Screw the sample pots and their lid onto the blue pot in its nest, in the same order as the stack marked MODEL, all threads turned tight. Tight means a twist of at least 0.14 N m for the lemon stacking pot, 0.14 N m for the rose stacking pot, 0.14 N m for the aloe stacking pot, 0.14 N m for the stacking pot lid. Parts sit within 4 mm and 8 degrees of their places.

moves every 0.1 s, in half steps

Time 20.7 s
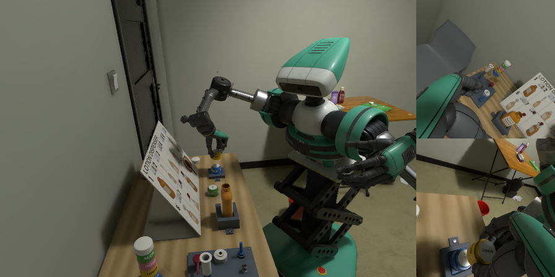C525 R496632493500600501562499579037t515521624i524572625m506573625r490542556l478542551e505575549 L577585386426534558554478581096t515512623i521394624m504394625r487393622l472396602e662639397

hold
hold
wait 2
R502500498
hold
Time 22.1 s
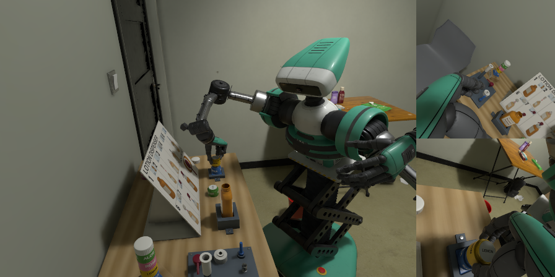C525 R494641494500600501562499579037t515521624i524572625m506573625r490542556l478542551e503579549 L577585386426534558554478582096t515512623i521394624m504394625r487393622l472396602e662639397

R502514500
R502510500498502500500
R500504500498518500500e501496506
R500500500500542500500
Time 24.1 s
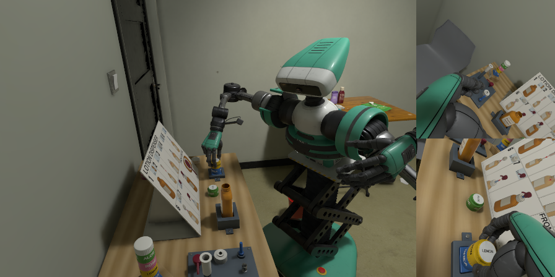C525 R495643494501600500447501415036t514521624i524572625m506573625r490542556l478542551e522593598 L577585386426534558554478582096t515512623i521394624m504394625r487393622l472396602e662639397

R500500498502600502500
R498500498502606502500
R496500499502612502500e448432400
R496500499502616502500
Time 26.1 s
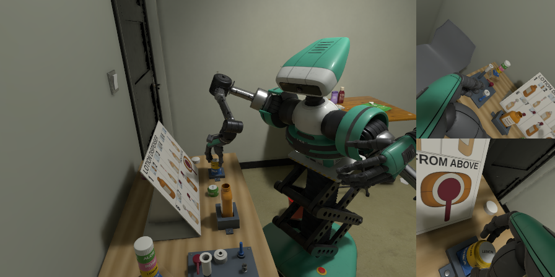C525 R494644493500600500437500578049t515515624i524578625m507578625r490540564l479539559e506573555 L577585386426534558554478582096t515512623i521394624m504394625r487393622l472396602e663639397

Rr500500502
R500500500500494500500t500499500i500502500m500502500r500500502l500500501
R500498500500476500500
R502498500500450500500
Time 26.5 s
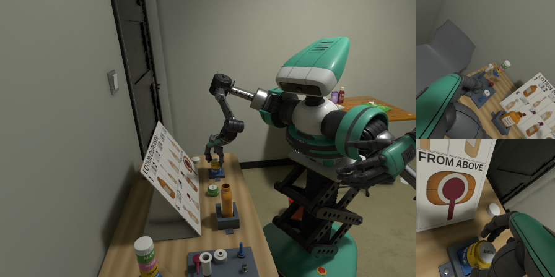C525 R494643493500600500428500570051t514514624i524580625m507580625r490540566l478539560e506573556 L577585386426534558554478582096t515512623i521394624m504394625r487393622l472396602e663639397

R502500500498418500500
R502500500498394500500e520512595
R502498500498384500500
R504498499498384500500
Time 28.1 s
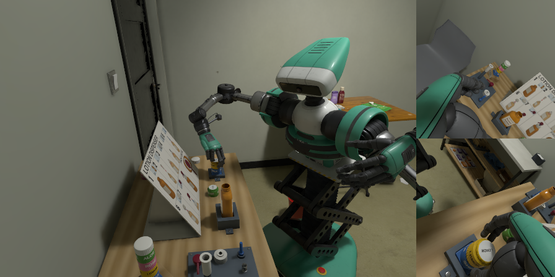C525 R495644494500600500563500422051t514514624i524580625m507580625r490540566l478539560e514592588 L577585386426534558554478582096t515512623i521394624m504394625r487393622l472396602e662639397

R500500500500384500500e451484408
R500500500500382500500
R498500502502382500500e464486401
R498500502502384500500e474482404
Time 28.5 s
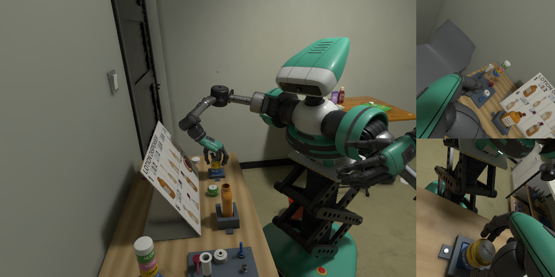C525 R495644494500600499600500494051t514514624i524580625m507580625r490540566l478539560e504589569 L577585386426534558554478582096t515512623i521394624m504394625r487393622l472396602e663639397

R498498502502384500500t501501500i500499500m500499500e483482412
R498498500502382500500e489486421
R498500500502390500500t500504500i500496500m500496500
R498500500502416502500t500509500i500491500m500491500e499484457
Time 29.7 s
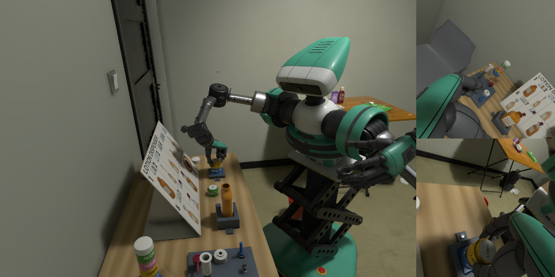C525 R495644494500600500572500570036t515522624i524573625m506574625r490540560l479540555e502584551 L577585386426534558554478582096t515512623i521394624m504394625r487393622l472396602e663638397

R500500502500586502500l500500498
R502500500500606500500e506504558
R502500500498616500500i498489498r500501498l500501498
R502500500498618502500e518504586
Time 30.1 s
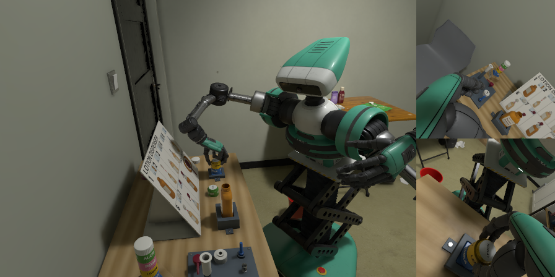C525 R495644494500600500600500502037t514522624i524573625m506574625r490541557l478540552e503585561 L577585386426534558554478582096t515512623i521394624m504394625r487393622l472396602e663638397

R502500500500616502500
R500500498500616500500t502524493m500488497r499501499l500501499
R500500498498616500500e544514599 Le500500500
R502500498498616502500
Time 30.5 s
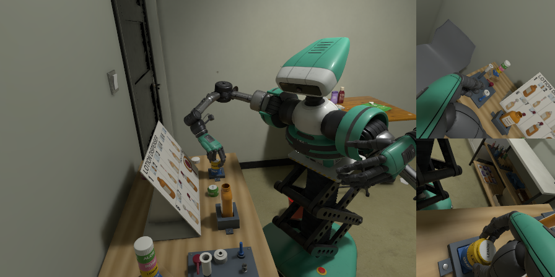C525 R495644494500600501569500427037t514522624i524573625m506574625r490541556l478542551e510587581 L577585386426534558554478581096t515512623i521394624m504394625r487393622l472396602e662639397

R502500498498616502500r500502499
R500500498498614500500
R500500498498606500500
R501500496500600500500
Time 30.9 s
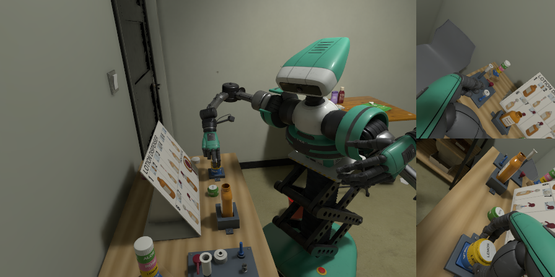C525 R495644494500600500497500400037t514522624i524573625m506574625r490543556l478542551e520592596 L577585386426534558554478581096t515512623i521394624m504394625r487393622l472396602e662639397

R501500496500596500500
R500498498500594500500
R498500500500596500500e488500490
R498500498502602500500
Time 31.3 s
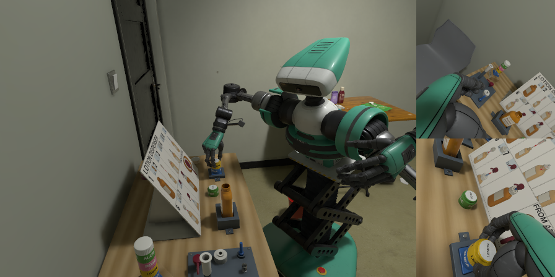C525 R495644494501600499434500425037t514522624i524573625m506574625r490543556l478542551e522594598 L577585386426534558554478582096t515512623i521394624m504394625r487393622l472396602e662639397

R498500498502606500500
R496498499502612502500
R496500501504616501500t504524493m500487496
R496500501504616501500e446446379
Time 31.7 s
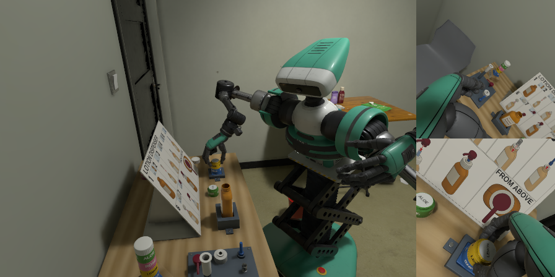C525 R495644493501600499401501484036t514522624i524573625m506574625r490543556l478542551e512586583 L577585386426534558554478582096t515512623i521394624m504394625r487393622l472396602e662639397

R498500500504614501500e458448377
R498500502504604501500
R498500502504594501500e481478408
R500500502504580499500e492474426
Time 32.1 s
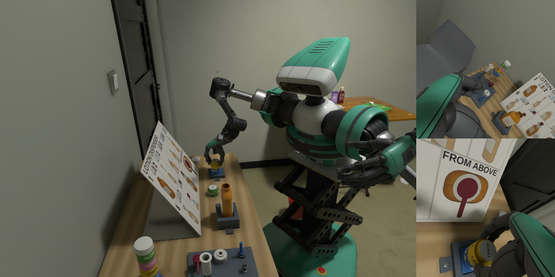C525 R494644493500600499421500561036t512522624i524572625m507574625r490543556l478542551e505578562 L577585386426534558554478582096t515512623i521394624m504394625r487393622l472396602e663639397

R500500502502564500500e501470445
R502500502502538500500t508524494i498489497
hold
Rt513524494 L502496502
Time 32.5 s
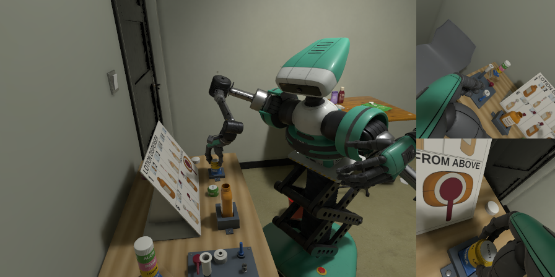C525 R494644493500600500436500577036t509522623i525571625m508574625r490543556l478542551e505575555 L577585386426534558554478582096t515512623i521394624m504394625r487393622l472396602e662639397

hold
R502498502t510518496i498493498m499490497
Rt503505500i499498500m500497500
Rt499499500i500501500m500501500
Rt500499500i500501500m500501500
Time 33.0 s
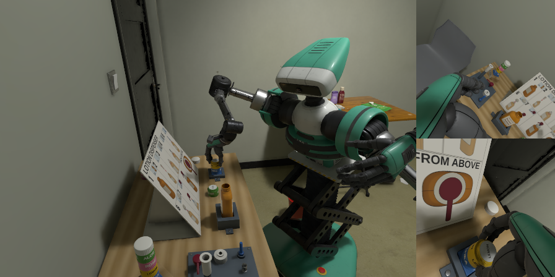C525 R494644493500600500436500577039t508520624i525572625m508575626r490543556l478542551e505575555 L577584386426534558554478582096t515512623i521394624m504394625r487393622l472396602e662638397

Rt500499500i500502500m500502500
R500500500500502500500t501498500i500502500m500502500
Rt500497500i500503500m500503500
Ri500502500m500502500
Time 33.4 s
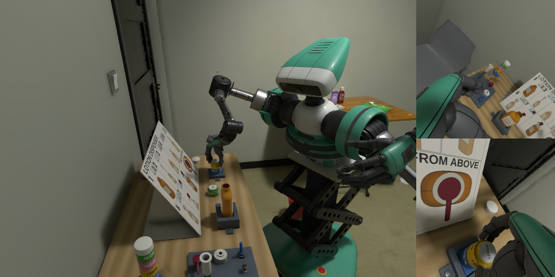C525 R494644493500600500437500578044t508518624i525575625m508578626r490543556l478542551e505575555 L577584386426534558554478582096t515512623i521394624m504394625r487393622l472396602e662639397

R500494500t501496500i500503500r500499502l500499501e504488499
R500474500t504492500i499508500m499506499r500498504l500499504e512470502
R497454506498494502500t505493500r500499503l500499503e520462516
R480454523494470509500t504495500m499504500r500499506l501499505e522476559
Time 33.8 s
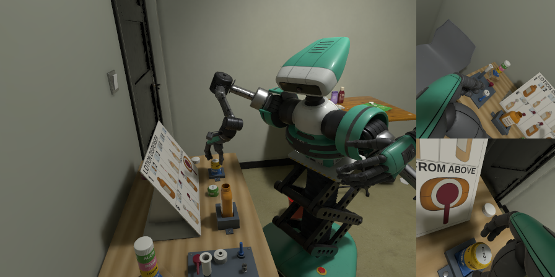C525 R494639494499600500436500577057t512511624i524582625m507583625r490541559l478540554e507570556 L577585386426534558554478582096t515512623i521394624m504394625r487393622l472396602e663638397

R458464542493446517500t503498500i500502500e522508607
R435472562491436527500r500500504l500500503e530542643
R419482571493436531500r500500502l500500502e542578657
R414490566498438534500r500500502e552604645
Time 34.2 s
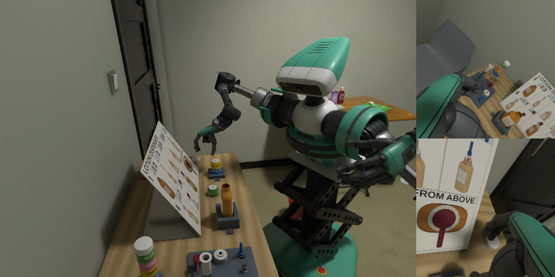C525 R481633505485598491411490545061t514509624i524584625m507584625r490541564l478540558e514577583 L577584386426534558554478581096t515512623i521394624m504394625r487393622l472396602e662638397

R409496555504440533500e558616622
R401502544509438530500r500499501l501500501e563606592
R392504536516434527500
R389512522523424522500l501499501
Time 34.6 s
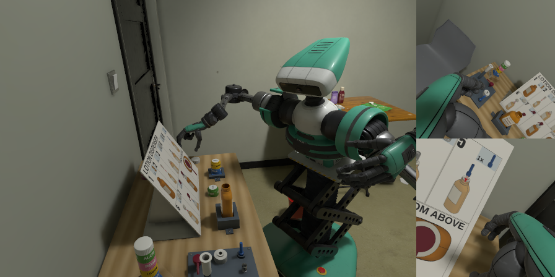C525 R460633514470595487405470500061t515509624i524584625m507584625r490540566l479540559e526597602 L577585386426534558554478581096t515512623i521394624m504394625r487393622l472396602e662639397

R389516509527418519500
R399518495528422515500
R414516483529428511500
R423514475527434509500
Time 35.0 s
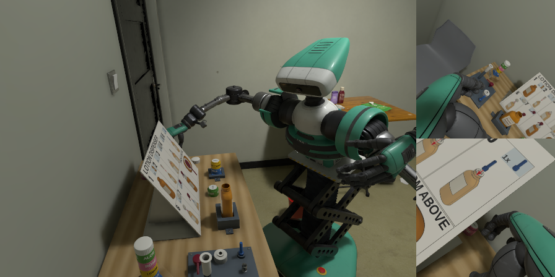C525 R440636514468594489423468444061t515509624i524584625m507584625r490540566l479539560e525597601 L577584386426534558554478582096t515512623i521394624m504394625r487393622l472396602e662639397

R430512470525438506500
R435512466526440504500e443478431 Le500498500
R438510461528440503500e439500417
R441516455528440501500e436516402
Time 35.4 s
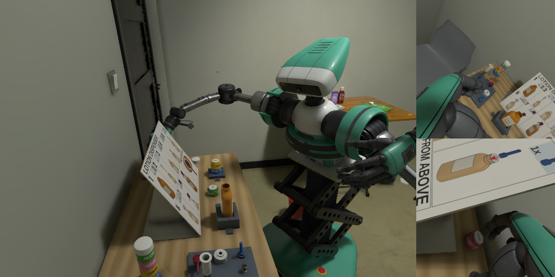C525 R426639508469595494456481412061t515509624i524584625m507584625r490540566l479539560e513593587 L577584386426534558554478582096t515512623i521394624m504394625r487393622l472396602e663638397

R444516450528438501500e437522382
R450518451524440502500e443520369
R457512456520448501500
R471506471514466502500
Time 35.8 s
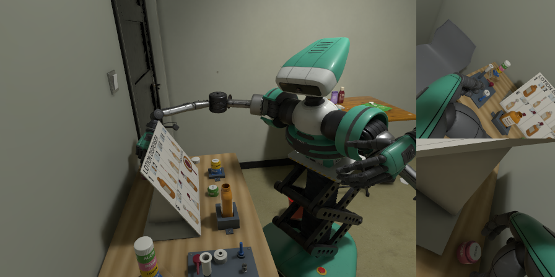C525 R416642497471596498497497400061t515509624i524584625m507584625r490540566l479539560e501597561 L577585386426534558554478582096t515512623i521394624m504394625r487393622l472396602e662638397

R488502488508484501500
hold
hold
hold
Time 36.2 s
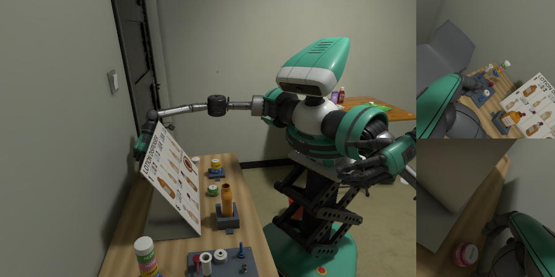C525 R414643496471596499504500400061t515509624i524584625m507584625r490540566l479539560e500597553 L577584386426534558554478582096t515512623i521394624m504394625r487393622l472396602e662638397

hold
R498514500500500502500
R498528500t500502501i500499501
R498542500t501507500i500497500m500497499l500500499
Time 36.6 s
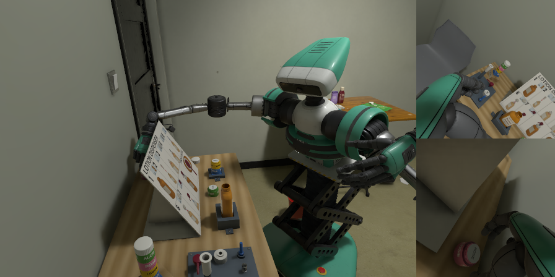C525 R414646495470596499504500400060t515509624i524584625m507584625r490540566l479539560e500599553 L577585386426534558554478582096t515512623i521394624m504394625r487393622l472396602e663638397

R498544500t500503500m500498500l500501500
R500538500t500504500i500495500m500495500
R500524500t500507500l500500499
R500510500t500501500i500498500m500499500l500499500
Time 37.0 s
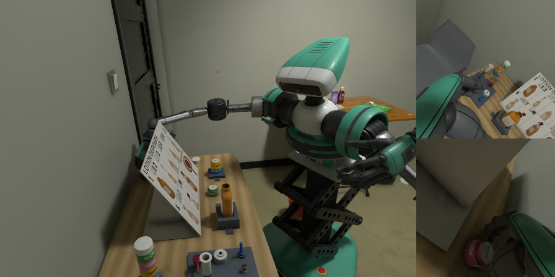C525 R414653495470596499504500400049t515515624i524579625m507580625r490540566l479539559e500602553 L577585386426534558554478582096t515512623i521394624m504394625r487393622l472396602e662638397

Rt500504500i500497500m500497500
Rt500498500i499500500m500499500
Ri500501500
Rt500502500i500497500m500498500l500501500
Rt500504500i500495500m500495500
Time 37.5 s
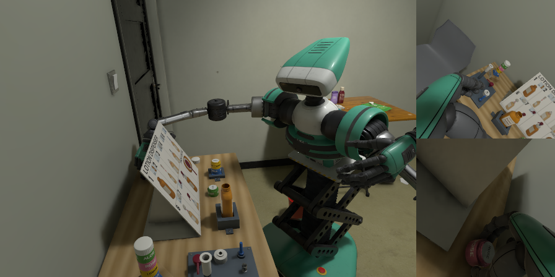C525 R414654495470596499504500400044t515517624i524576625m507577625r490540566l478539560e500602553 L577584386426534558554478582096t515512623i521394624m504394625r487393622l472396602e662638397

Rt500505500i500495500
Rt500504500i500495500m500495500
Ri500498500m500498500
Rt501513497i499494498m500494498r500501498l501500498
Rt502523494i499490497m499491496r500500497
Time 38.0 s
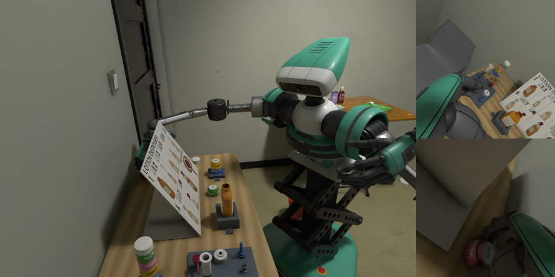C525 R414654495470596499504500400038t515520624i524573625m507573625r490540565l479539558e500602553 L577584386426534558554478582096t515512623i521394624m504394625r487393622l472396602e663638397

Rt502526493i499488497m499489496r500500497l501500497
R502496500i499487497m499488496r500500497
R502476500m500488497r500500497l501500498
R503456505502496502500r500500497l500500498
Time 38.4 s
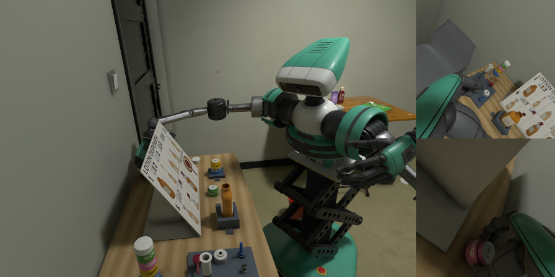C525 R414652495470596499504500400037t515521624i524573625m506573625r490540561l479540556e500602553 L577585386426534558554478582096t515512623i521394624m504394625r487393622l472396602e662638397

R516452523507468507500r500500497l500500498
R535462547514438515500
R554466574519416521500r500501498l500501498e510478563
R571468595524406524500e518474586
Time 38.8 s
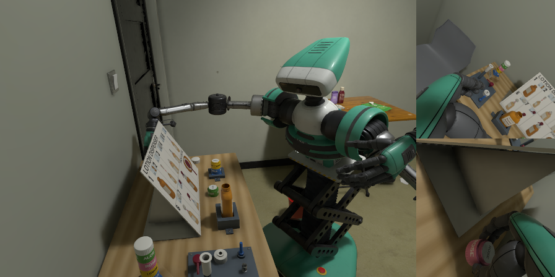C525 R422642506460591493547514413037t515521624i524573625m506573625r490540558l479540553e501598561 L577585386426534558554478581096t515512623i521394624m504394625r487393622l472396602e663638397

R587466598527402519500e526474586
R595466587530404513500r500501499l500501498
R597466561533408508500
R599466535536414500500
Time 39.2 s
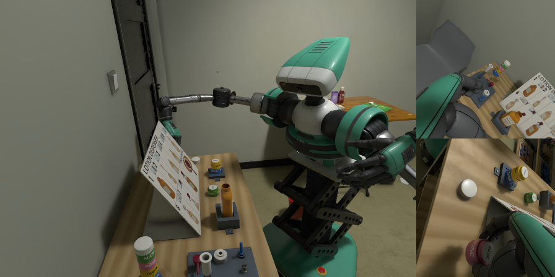C525 R441635521457589484587535465037t515521624i524573625m506573625r490541557l478541551e507593577 L577584386426534558554478581096t515512623i521394624m504394625r487393622l472396602e663638397

R607466502538418490500r499501499
R613466479537418484500e495472481
R613472456528420478500
R607476445521426473500e485476455
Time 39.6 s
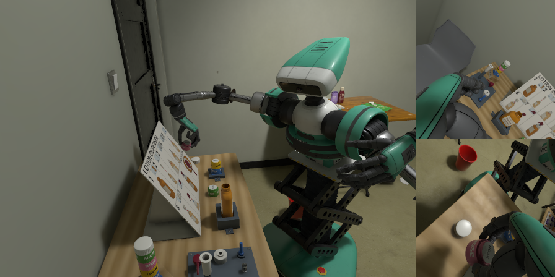C525 R464630516476596485593528525037t515521624i524573625m506573625r490542556l478541551e507589576 L577585386426534558554478582096t515512623i521394624m504394625r487393622l472396602e663638397

R603484434512432468500e487462447
R600490428504434464500e492444438 Le498500500
R594492427498438463500e497442433
R585496431494444464500e497456433
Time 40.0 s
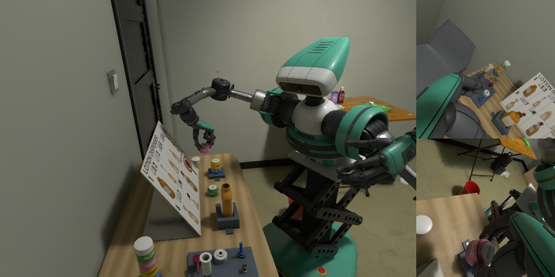C525 R485628501506598483575507565037t515521624i524573625m506573625r490542556l478541551e505580564 L577584386426534558554478582096t515512623i521394624m504394625r487393622l472396602e662639397

R567496442491456468500e499472445
R548498457492468476500e502478456
R526500478496484487500
hold
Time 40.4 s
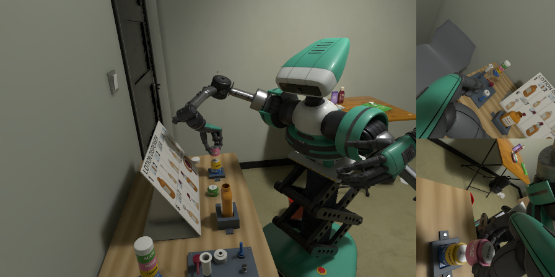C525 R494627494523596482562500579037t515521624i524573625m506573625r490542556l478541551e505575554 L577585386426534558554478581096t515512623i521394624m504394625r487393622l472396602e662639397

hold
hold
R498510500496500497500
R496522499
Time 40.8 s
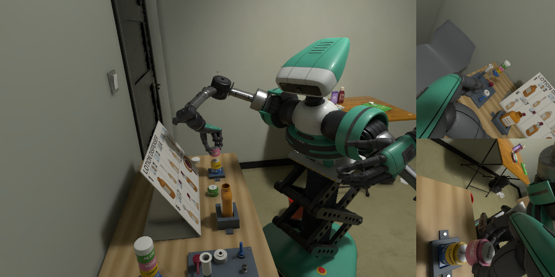C525 R494629494524595481562501579037t515521624i524573625m506573625r490542556l478541551e505575555 L577584386426534558554478582096t515512623i521394624m504394625r487393622l472396602e662639397

R496528501496500497500
R498526502
R500522500
R502518500
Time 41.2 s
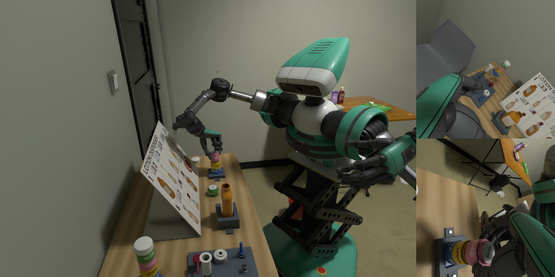C525 R494634494524595480562501579037t515521624i524573625m506573625r490542556l478541551e504578555 L577584386426534558554478582096t515512623i521394624m504394625r487393622l472396602e662639397

R502514500
R500510502500504500500
R500504502500518500500e502498511
R502500502500540500500
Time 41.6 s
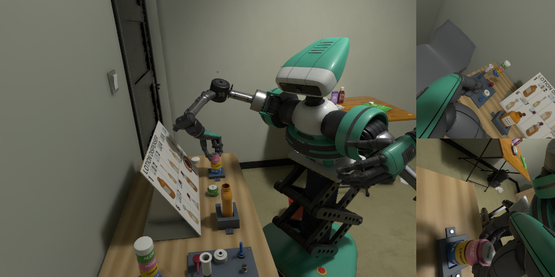C525 R494636494522595478569501573037t515521624i524573625m506573625r490542556l478541551e504579556 L577584386426534558554478582096t515512623i521394624m504394625r487393622l472396602e662639397

R506500503500572502500
R508502503500600500500
R508500503500614500500
R506500501500616500500e534538611
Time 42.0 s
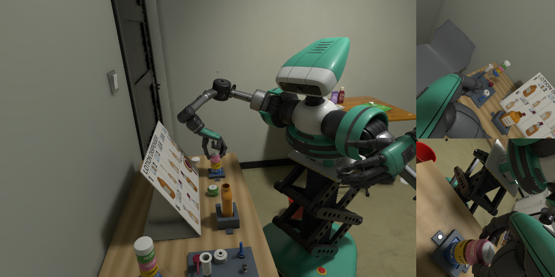C525 R494636494502595469599501511037t515521624i524572625m506573625r490542556l478541551e507582572 L577584386426534558554478581096t515512623i521394624m504394625r487393622l472396602e662639397

R506500499498616500500
R507502497498616500500
R507502495500618502500
R507500495500616502500e557530573
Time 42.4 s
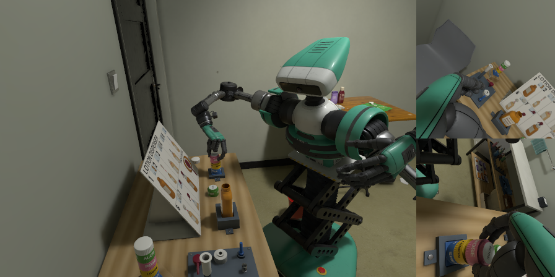C525 R494636494478595478574502433037t515521624i524572625m506573625r490542556l478541551e517590592 L577584386426534558554478581096t515512623i521394624m504394625r487393622l472396602e662639397

R505500493498606502500
R505498493496598501500
R503498494498594500500
R503498494500592500500
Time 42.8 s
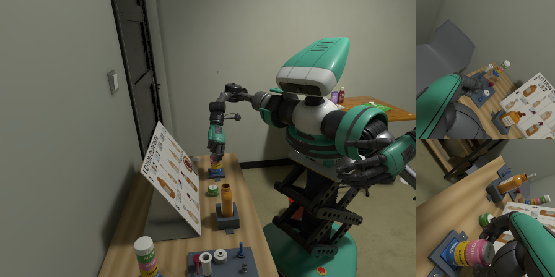C525 R494636494469595497513501401037t514521624i524572625m506573625r490542556l478541551e524594600 L577584386426534558554478582096t515512623i521394624m504394625r487393622l472396602e662639397

R501498494500592500500t505525494i497487498r500501499
R499498494500596502500
R497498493500600502500
R495498493500608502500
